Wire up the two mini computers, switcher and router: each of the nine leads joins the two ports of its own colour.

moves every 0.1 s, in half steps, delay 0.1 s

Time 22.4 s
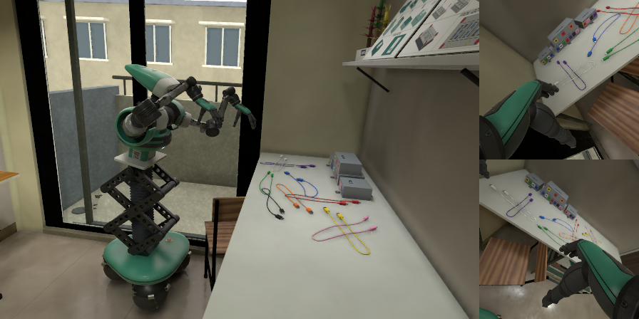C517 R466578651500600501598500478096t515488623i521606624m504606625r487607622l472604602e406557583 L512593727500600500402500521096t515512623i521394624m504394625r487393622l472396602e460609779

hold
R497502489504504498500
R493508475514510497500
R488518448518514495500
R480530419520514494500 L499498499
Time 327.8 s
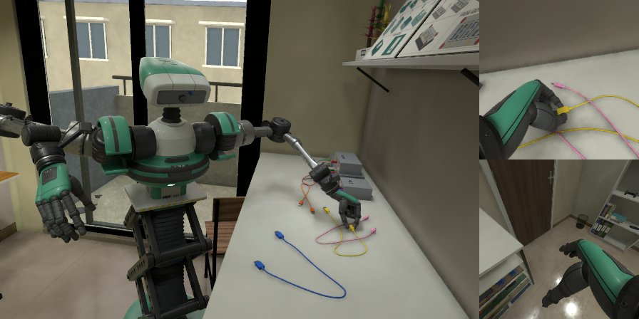C517 R417589412546588510520500402096t515488623i521606624m504606625r487607622l472604602e327553488 L610640515505590457401500488003t516467624i516441626m507457567r490459560l479460554e549573607

L500500500
hold
hold
Lt500498499i500502499
Lt499500500i500501500
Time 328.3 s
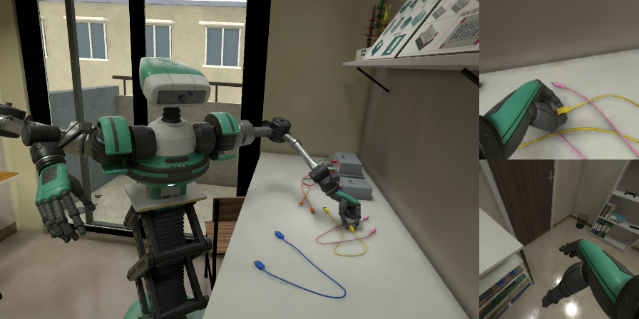C517 R417589412546588510520500402096t515488623i521606624m504606625r487607622l472604602e327553488 L610640515505590457401500488003t516467624i516441626m507457567r490459560l479460554e549573607

Lt500501500i500499500
Lt500501500i500498500
Lt501502500i500497500
Lt501503500i500497500
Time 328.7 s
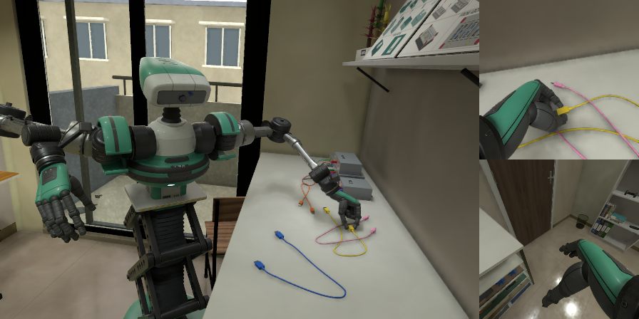C517 R417589412546588510520500402096t515488623i521606624m504606625r487607622l472604602e327553488 L610640515505590457401500488006t515468624i516439626m507457567r490459560l479460554e549573607

Lt500504500i499495500m500500502r500500502l500500502
Lm500500505r500501503l500501502
Ll500502503
Lm500501503r500500502l501501503
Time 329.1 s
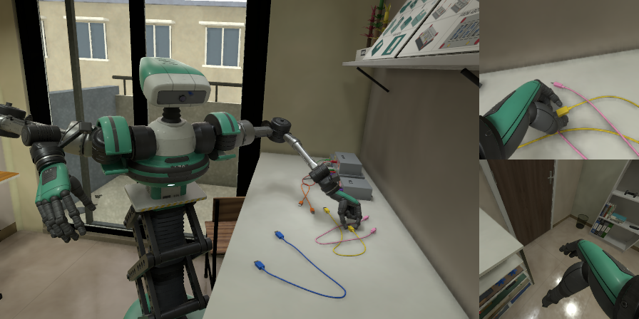C517 R417589412546588510520500402096t515488623i521606624m504606625r487607622l472604602e327553488 L610640515505590457401500488012t516472624i515435626m507457570r490460562l478460556e549573607

Lm499500502r500500502
Lr500500502
L500494500m500499502r500500502l500499501
L500482500
L500466503500492500500
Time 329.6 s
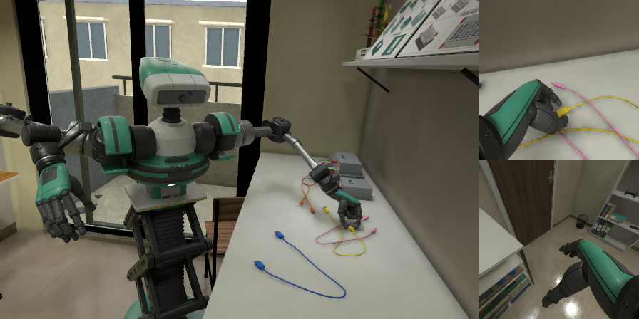C517 R417589412546588510520500402096t515488623i521606624m504606625r487607622l472604602e327553488 L610639515505590457401500488013t515473624i515433626m506457574r490460566l479461559e549573607

L499450507500478500500
L499454510499468501500
L502478513497464500500
L506496517499464499500
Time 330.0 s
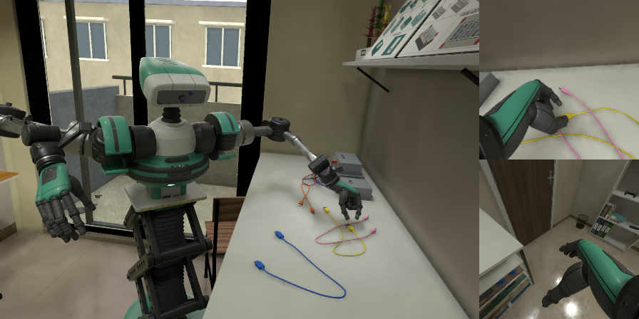C517 R417589412546588510520500402096t515488623i521606624m504606625r487607622l472604602e327553488 L610630516513590458404500471013t515473624i515433626m507456574r490460566l479461559e548572607

L509502519499464499500
L514502521496464499500
L516502523494464497500
L519502526494464495500
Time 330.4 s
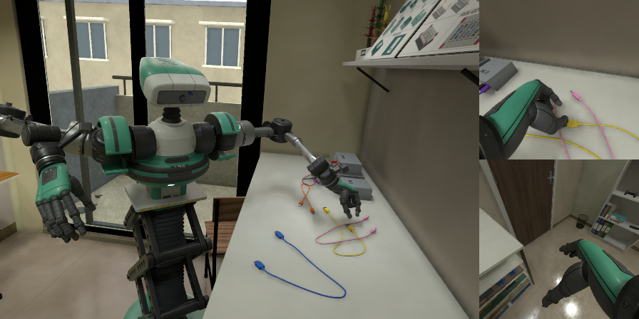C517 R417589412546588510520500402096t515488623i521606624m504606625r487607622l472604602e327553488 L613631521525588460416500446013t515473624i515433626m507456574r490460566l479461559e550573605

L521502525494466495500
L522502526494466495500
L524502527494464495500
L524502525494464495500
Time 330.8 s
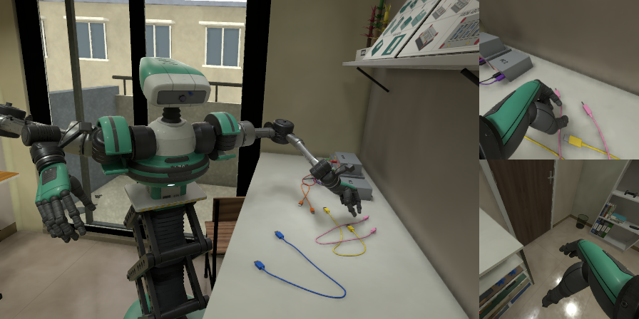C517 R417589412546588510520500402096t515488623i521606624m504606625r487607622l472604602e327553488 L618631527539585465433500426013t515473624i515433626m507456574r490460566l479461559e552573602

L522502523495466493500
L522502523497466492500
L522504520497464492500
L519504518497464494500
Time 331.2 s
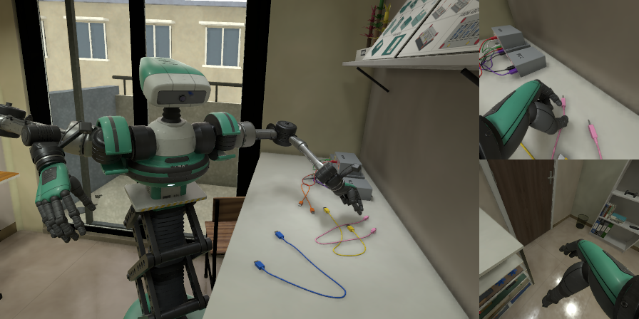C517 R417589412546588510520500402096t515488623i521606624m504606625r487607622l472604602e327553488 L624631532552581474454500411013t515473624i515433626m507456574r490460566l479461559e554574598

L518502516497466494500
L515500514500466494500
L513500509500464494500e518502457
L510502504500464497500
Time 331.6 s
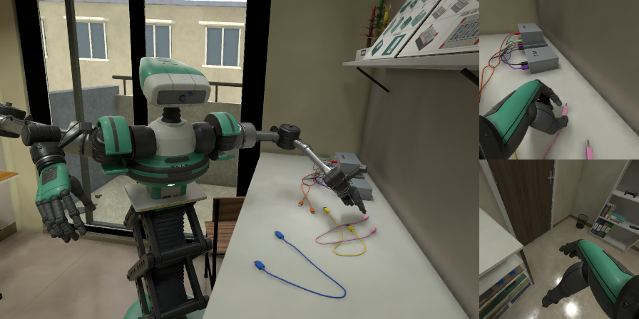C517 R417589412546588509520500402096t515488623i521606624m504606625r487607622l472604602e327553488 L628632536560579487479500402013t515473624i515433626m507456574r490460566l479461559e557576591

L507498501499464499500
L501502499500464500500
L498498496500464500500
L497498492501464501500
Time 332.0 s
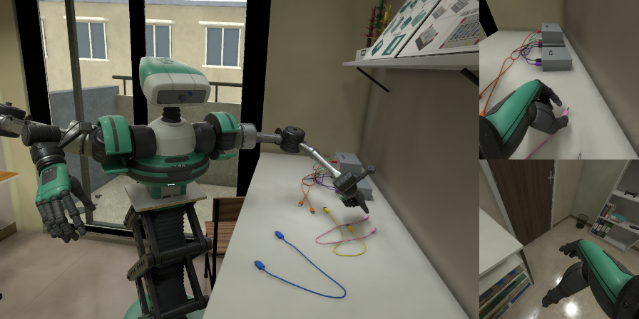C517 R417589412546588510520500402096t515488623i521606624m504606625r487607622l472604602e327552488 L629632537563578504506500400013t515473624i515433626m507456574r490460566l479461559e560577581

L495496490500464503500
L494496489499464504500
L492494488499464504500
L490496485499464504500e502488439
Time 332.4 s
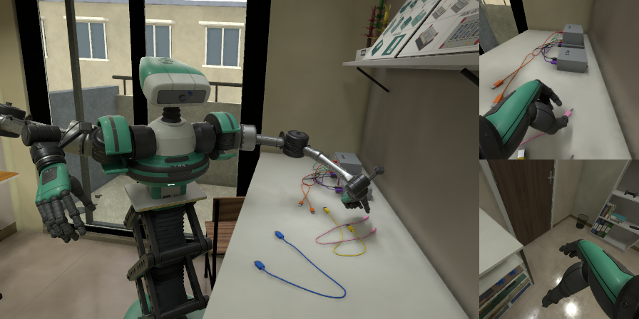C517 R417589412546588510520500402096t515488623i521606624m504606625r487607622l472604602e327552488 L628631535557579520533500406013t515473624i515433626m507456574r490460566l479461559e562579569

L487494482499464504500e499472434
L492490485499472501500e497476448
L495494493499488501500e499488475
hold
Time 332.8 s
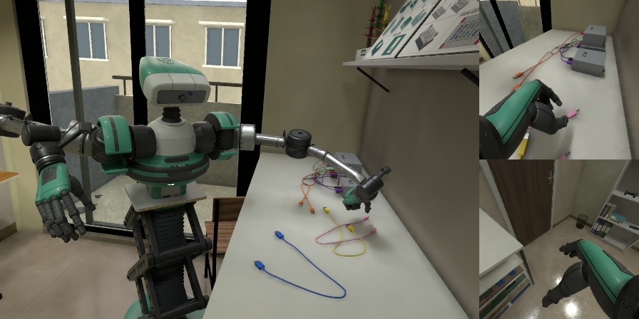C517 R417589412546588510520500402096t515488623i521606624m504606625r487607622l472604602e327552488 L625630532550581532553500415013t515473624i515433626m507456574r490460566l479461559e562575556

hold
L501500501
hold
hold
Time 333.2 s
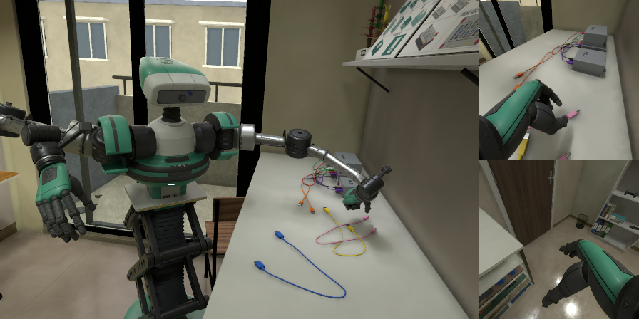C517 R417589412546588510520500402096t515488623i521606624m504606625r487607622l472604602e327552488 L625630533550581531553500415013t515473624i515433626m507456574r490460566l479461559e562575555

hold
L509516505
L516534512500498500500
L520538513
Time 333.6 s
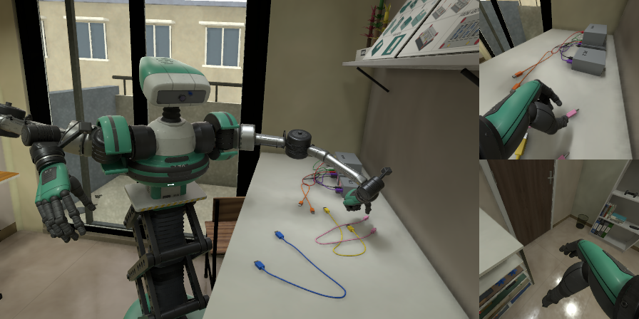C517 R417589412546588510520500402096t515488623i521606624m504606625r487607622l472604602e327552488 L627632533550581532553500415013t515473624i515433626m507456574r490460566l479461559e562575555

L517532511
L513524509
L512518508499498499500
L509512505
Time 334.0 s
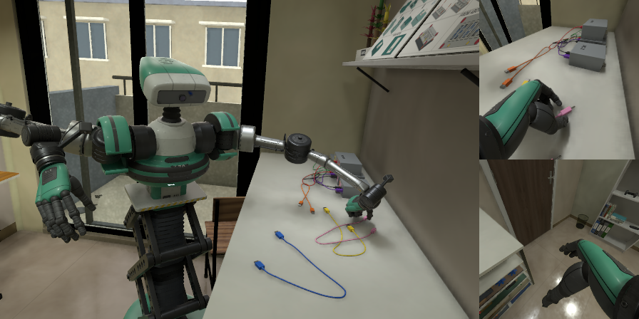C517 R417589412546588510520500402096t515488623i521606624m504606625r487607622l472604602e327552488 L630639536549581532554500416013t515473624i515433626m507456574r490460566l479461559e561579552

L506508503500500500500
L503504503
hold
hold
Lt499496500i500505500
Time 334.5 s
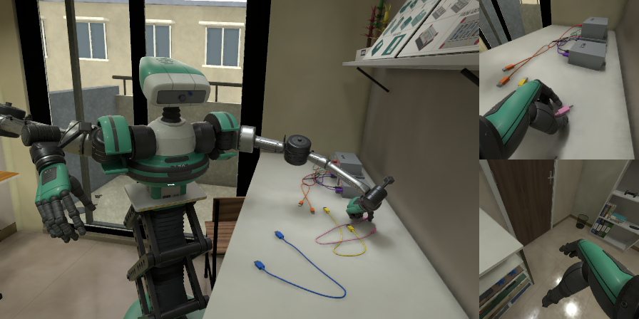C517 R417589412546588510520500402096t515488623i521606624m504606625r487607622l472604602e327552488 L631640536549581532555500416013t515473624i515434626m507456574r490460566l479461559e561580550

L500500500
Lt500496500i501506500
Lt500496500i501506500
Lt500496500
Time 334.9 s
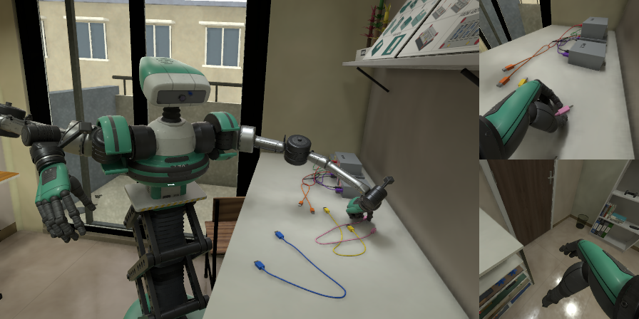C517 R417589412546588510520500402096t515488623i521606624m504606625r487607622l472604602e327552488 L631640536549581532555500416006t515469624i516439626m507456575r490460566l479461559e561580550

Lt500496500
Lt500498499i500504499
Lt500494498i501508497m500500498r500500498l500500499
Lm500500497r500500497l500500497
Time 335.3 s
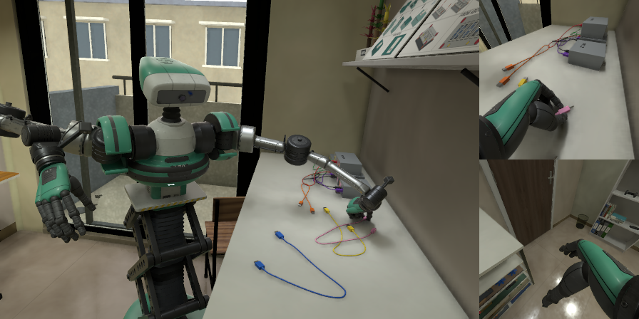C517 R417589412546588510520500402096t515488623i521606624m504606625r487607622l472604602e327552488 L631640536549581532555500416002t516467624i516442626m507456574r490460566l479461559e561580550

Lt500496499i501504499m500500497r500500497
Lm500500497r500500497l501500498
Lm500500497l500499498
Lt500495499i500505499m500500497r500499498
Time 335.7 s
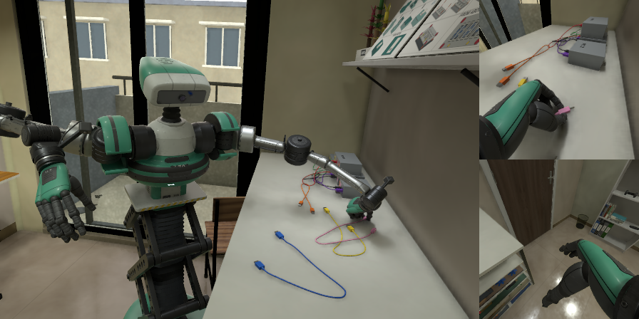C517 R417589412546588510520500402096t515488623i521606624m504606625r487607622l472604602e327552488 L631640536549581532555500416002t515467624i516443626m507456570r490460562l479461556e561580550

hold
hold
Lt500496499m500500499
L500496500
L500488500
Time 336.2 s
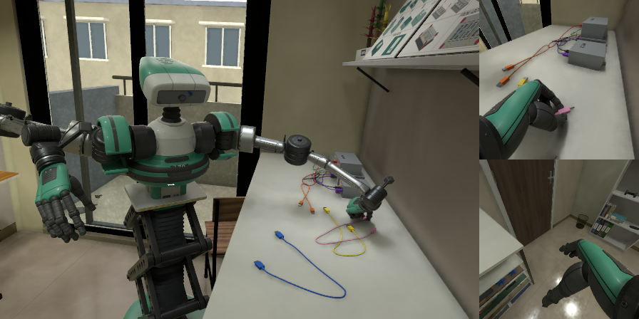C517 R417589412546588510520500402096t515488623i521606624m504606625r487607622l472604602e327552488 L631640536549581532555500416002t515467624i516443626m507456568r490459561l478460555e561580550

L497482503501508499500
L492482506503522497500
L486482509501534496500t501497499i501504498m500500501
L483482512501536496500
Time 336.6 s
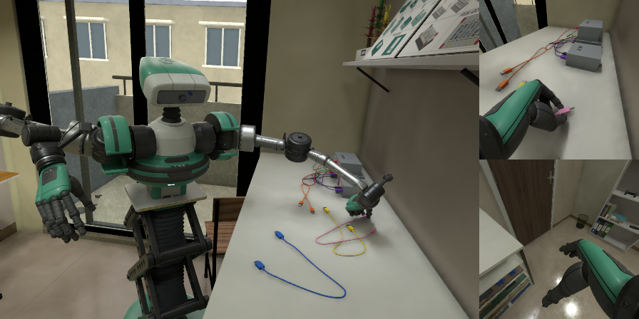C517 R417589412546588510520500402096t515488623i521606624m504606625r487607622l472604602e327552488 L631638536552580529548500412002t515467624i516443626m507456568r490459561l478460555e562578556

L485482513503536494500i501503499m500500501r500500501l501501501
L486480515503536494500t501494499i501505499
L485478516501536496500t501491498i501508498m500500498r499499499l500500499
L485478522501536496500t501490497i501510496m500500497r500500497l500499498
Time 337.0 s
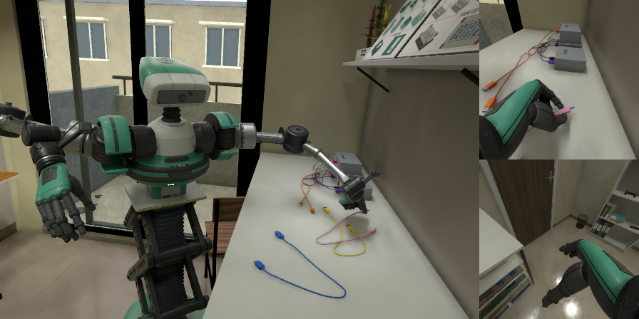C517 R417589412546588510520500402096t515488623i521606624m504606625r487607622l472604602e327552488 L628633539562577514522500403002t515467624i516443626m507456569r490459561l479460556e562574574

L485476525500536494500t500495499i500506498m500500497r500500497
L487472529498538496500t500496499i500504499m500500499r500499499
L486468536500538497500m500500501
L483462542501536496500t501496499r500500501l500500501
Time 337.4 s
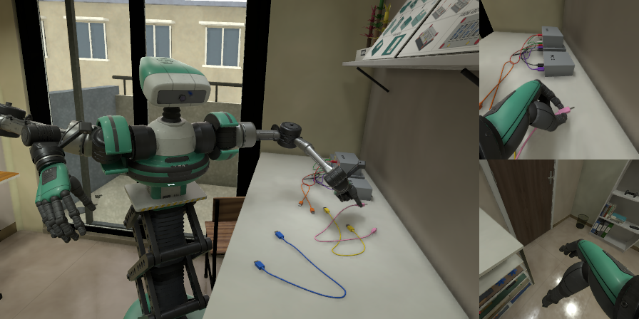C517 R417589412546588510520500402096t515488623i521606624m504606625r487607622l472604602e327552488 L625628543565575496494500400002t515466624i516443626m507456566r490459559l479459554e557574592

L484452550500534494500m500500502
L483442563498530496500e425520599
L483436574500520497500t500497499i500503499r500500501e421522582
L486434577500506500500t500498499m500500501r500500502l501501501e433518561
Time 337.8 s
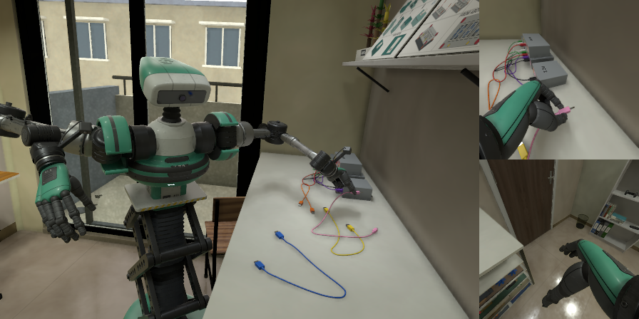C517 R417589412546588510520500402096t515488623i521606624m504606625r487607622l472604602e327553488 L621618553564574479469500405002t515467624i516443626m507456568r490459560l478459554e543577613

L492436580501496501500i500502499m500500502l501501502e449514540
L497438579500488503500t500497499i500503499r500500502
L500442582502484504500t501495499i501504499
Re501500501 L502444583502484504500r500500499l500500499e474486519
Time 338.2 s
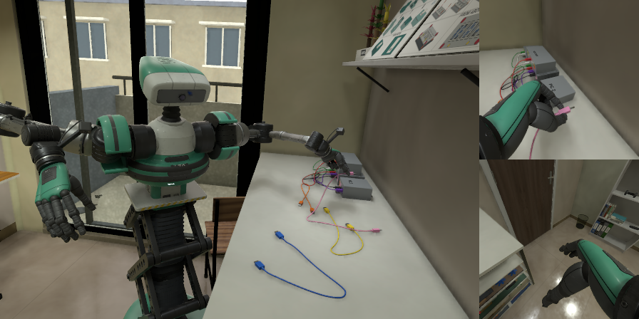C517 R417589412546588509520500402096t515488623i521606624m504606625r487607622l472604602e327552488 L619604570564574480470500405002t515467624i516443626m507456569r490459562l479460556e531580623

L500446585502484504500m500500499e475470518
Re500504500 L502446586503482506500t500496499e477470516
L503448588500482506500e481470512
L503454588500484506500e478472512
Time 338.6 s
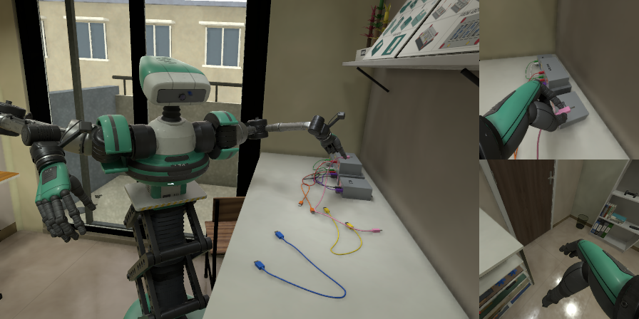C517 R417589412546588509520500402096t515488623i521606624m504606625r487607622l472604602e327552488 L619592589563577488482500402002t516466624i516443626m507456569r490459561l479460555e526576627

L501456591502486504500e474478514
L499466595502488504500e475492512
L496492592500492503500e468502514
L492530582500498503500e455508519
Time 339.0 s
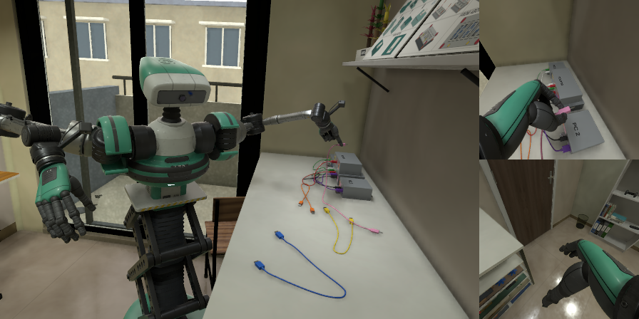C517 R417589412546588510520500402096t515488623i521606624m504606625r487607622l472604602e327552488 L619583609560580495492500400002t515466624i516443626m507456569r490459561l479460555e521572630

L490564567e450516519
L489582553501502501500e452520516
L490592543501504501500e459522511
L494596536500504500500e464518510
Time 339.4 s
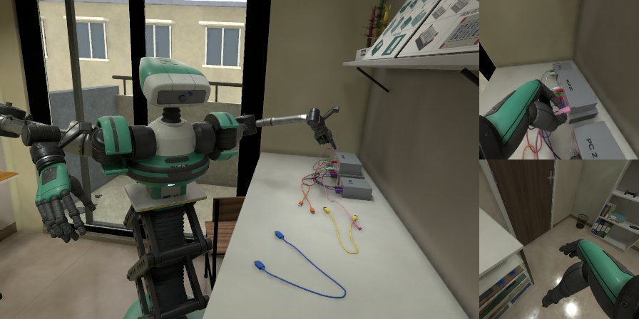C517 R417589412546588510520500402096t515488623i521606624m504606625r487607622l472604602e327553488 L617595625559581496493500400002t515466624i516443626m507456569r490459561l479460555e511575634

L496596531500506500500e469518507
L495598528500508500500e477516504
L505598524500512500500e486494503
L518598519500518497500t501495499i500505498m500500499e501468501
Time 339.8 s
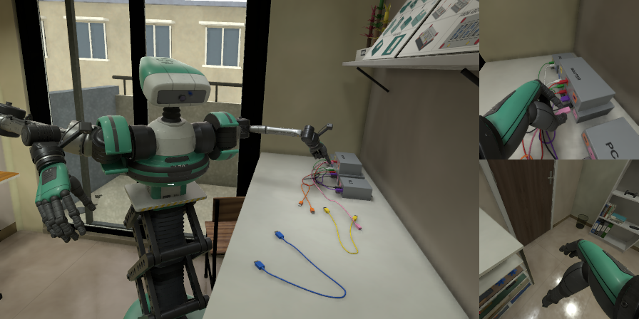C517 R417589412546588510520500402096t515488623i521606624m504606625r487607622l472604602e327552488 L616616632559581493488500401002t515466624i516443626m507456569r490459561l479460555e504579635

L519582512500518494500i500506498r499500499l500499499e513466498
L512552505e517478497
L506524500t501494498i501506498m500500499r500499499e514490497
L503508500t501495499i501505499r500499499
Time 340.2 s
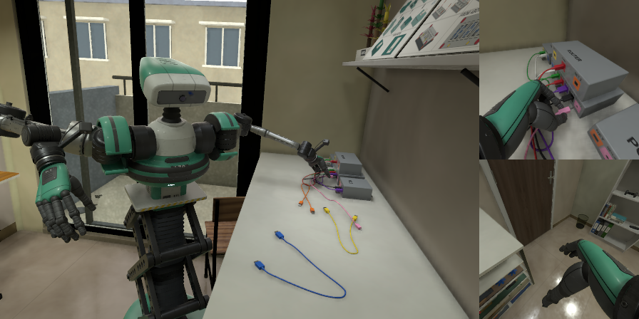C517 R417589412546588510520500402096t515488623i521606624m504606625r487607622l472604602e327553488 L620633634560579486477500403002t516466624i516443626m507456568r490459560l478460555e506573635

Lt501496499
hold
Lt500496499r500500501
Li500504498m499500501
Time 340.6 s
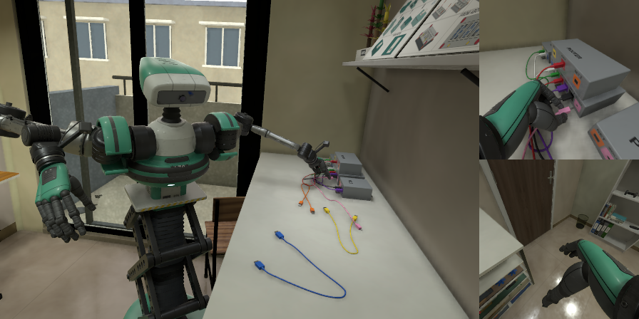C517 R417589412546588510520500402096t515488623i521606624m504606625r487607622l472604602e327553488 L620634635560579487477500403002t516466624i516443626m507456567r490458560l478459554e507573635

Lt500498500i500503499r500501501l501501501
L506502500500494500500i500502499m500500502r500501502l501501502
L511504500500490500500t501496499i501504499e525492493
L511502500500492500500t500497499i500503499e525484493
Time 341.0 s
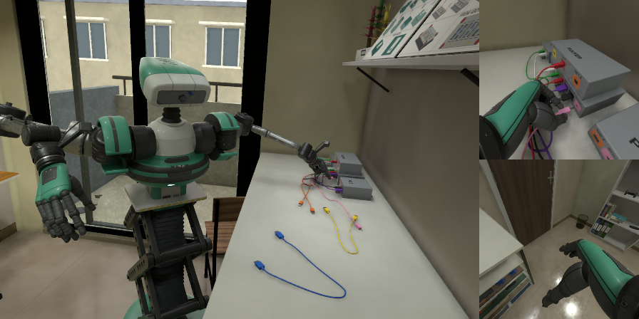C517 R417589412546588510520500402096t515488623i521606624m504606625r487607622l472604602e327553488 L620634634560579487479500402003t516467625i516443626m506456569r490459561l479460555e507573635

L508500500e515484495
L506500500m500500501e508492497
L504500498t500496499
L503498500i501504499
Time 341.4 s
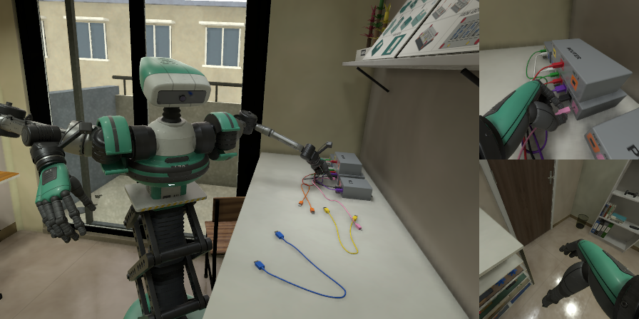C517 R417589412546588510520500402096t515488623i521606624m504606625r487607622l472604602e327553488 L622635634560579490483500402002t516467624i516443626m507456570r490459562l479460556e511570634

L503500503t501495499i501505499m500500499r500500499l500500499
L503502500
L501500496t501495499i501506498
L501498496t501492498i501508497m500500498r500499498l500499499
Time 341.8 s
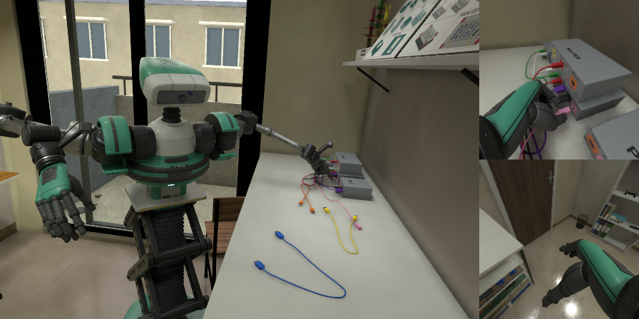C517 R417589412546588510520500402096t515488623i521606624m504606625r487607622l472604602e327553488 L623635635560579490483500402002t515466624i516443626m507456569r490459561l479460556e512570633

L501496499m500500497l500499498
L504496501i501508497m500500497r500499497
Lm500500497l500499498
L504502501r500499498
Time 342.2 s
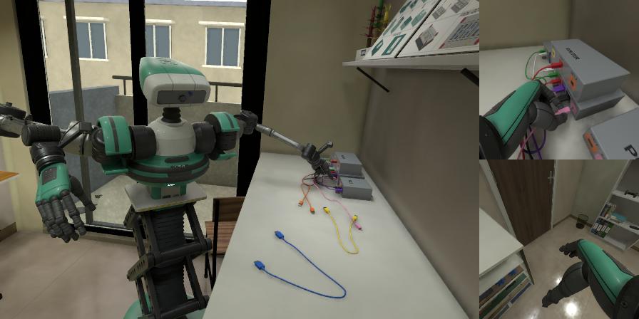C517 R417589412546588510520500402096t515488623i521606624m504606625r487607622l472604602e327553488 L623634634560579490483500402001t515466624i516444626m507456567r490458559l478460554e512570633

L504504498t502490497i502509497m500499498r500499498l500499498
Lt502488496i502511496
Lt502486496i502513496m500500498
Lt502485495i502515494
